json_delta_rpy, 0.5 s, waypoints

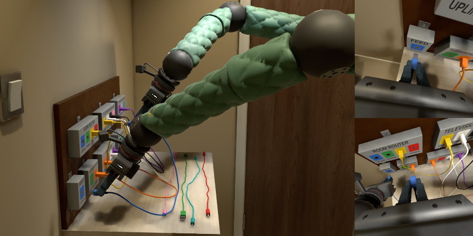R 928 125 1057, 60 -1 -80, -2 -100 0, 14. L 1002 273 899, 60 -1 -80, -2 -100 0, 14. Base. Camera 759 1258 1300, 4 -98 -20, -100 -4 0

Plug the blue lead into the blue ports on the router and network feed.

{"right": {"position": {"x": 0.1, "y": 0.1, "z": 0.0}, "rotation": {"roll": 0.1, "pitch": 0.4, "yaw": -0.1}, "grip": 0.00}, "left": {"position": {"x": 24.1, "y": -1.4, "z": 0.9}, "grip": 0.00}, "base": {"forward": 0.3, "left": 0.0, "turn_left": 0.0}}
